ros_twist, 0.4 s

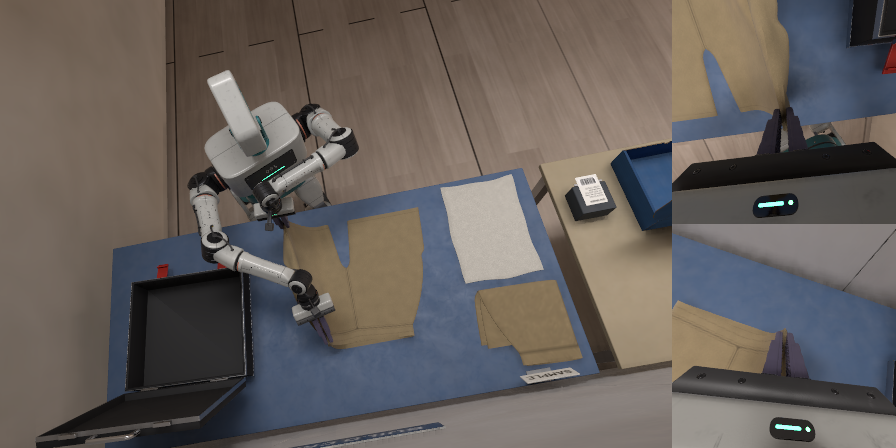R 743 -166 97, 60 -13 -79, -22 -98 0, 7. L 329 -73 160, 0 0 -100, -41 -91 0, 11. Base. Camera 987 -89 1556, -36 11 -92, 55 83 -12

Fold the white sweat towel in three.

right_twist: {linear: {x: 0.022, y: 0.051, z: 0.043}, angular: {x: -0.02, y: -0.06, z: 0.08}}
right_gripper: {position: 0.007}
left_twist: {linear: {x: 0.044, y: 0.094, z: 0.080}, angular: {x: 0.00, y: 0.00, z: 0.00}}
left_gripper: {position: 0.006}
cmd_vel: {linear: {x: 0.000, y: 0.000}, angular: {z: 0.000}}
